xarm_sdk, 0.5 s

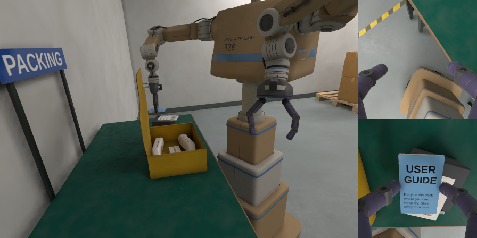R 322 -393 146, 2 0 -100, -58 -81 -2, 51, tips 0 -30 146, 0 37 146. L 349 286 221, 31 16 -94, 45 -89 0, 80, tips 0 48 146, 0 -48 147. Base. Camera 853 549 475, -55 -76 -35, -79 61 -8
right.set_servo_cartesian([322.1, -393.3, 146.0, -179.1, -1.0, -35.7])
right.set_gripper_position(341)
right.move_thumb(0.0, -30.2, 146.2)
right.move_index(0.0, 36.9, 146.4)
left.set_servo_cartesian([348.5, 285.5, 220.6, -180.0, -20.1, 26.9])
left.set_gripper_position(539)
left.move_thumb(0.0, 48.4, 146.3)
left.move_index(0.0, -48.2, 146.8)
base.move(0.0, 0.0, 0.0)

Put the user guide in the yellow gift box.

right.set_servo_cartesian([308.7, -268.2, 149.2, -179.3, 0.0, -31.9])
right.set_gripper_position(243)
right.move_thumb(0.0, -25.5, 144.7)
right.move_index(0.0, 29.7, 145.6)
left.set_servo_cartesian([349.0, 286.2, 220.3, -180.0, -20.1, 26.9])
left.move_thumb(0.0, 48.9, 146.6)
left.move_index(0.0, -47.6, 146.8)
base.move(0.0, -0.2, 0.0)
